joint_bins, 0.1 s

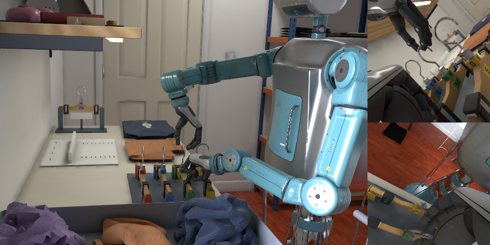R joints 78 44 -83 104 96 -94 -106, 395 -207 183, 29 -7 -95, -93 22 -30, 23, tips 16 28 124, 24 66 125, 6 66 125. L joints 14 9 -55 102 -1 -32 15, 386 -114 85, 34 -38 -86, -57 64 -51, 0, tips 21 -45 80, 17 -50 125, 6 -43 75. Torso joints 377. Base. Camera 600 1128 548, -15 -97 -21, -99 14 4

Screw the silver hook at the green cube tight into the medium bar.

123 131 131 127 127 140 161 48 128 124 129 128 129 129 128 129 129 128 128 128 128 128 128 128 0 128 128 128 128 128 128 128 128 128 128 128 128 128
